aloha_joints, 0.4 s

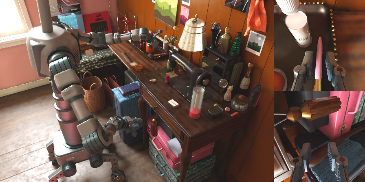R joints 19 55 -74 109 -43 -37 13, 401 -202 588, 78 30 -55, -55 -7 -83, 31. L joints 64 24 -47 69 27 -67 -144, 762 223 830, 68 4 -73, 6 -100 0, 24. Torso joints 272. Base. Camera 72 -1133 1619, 26 74 -62, 93 -35 -3
[1.109, 0.411, -0.815, 1.213, 0.472, -1.163, -2.515, 0.25, 0.336, 0.967, -1.294, 1.909, -0.742, -0.650, 0.232, 0.33, 0.272, 0.000, 0.000, 0.000]

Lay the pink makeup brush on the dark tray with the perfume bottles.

[1.069, 0.543, -0.779, 1.587, 0.504, -1.372, -2.432, 0.25, 0.336, 0.968, -1.294, 1.910, -0.741, -0.650, 0.231, 0.33, 0.271, 0.000, 0.000, 0.000]
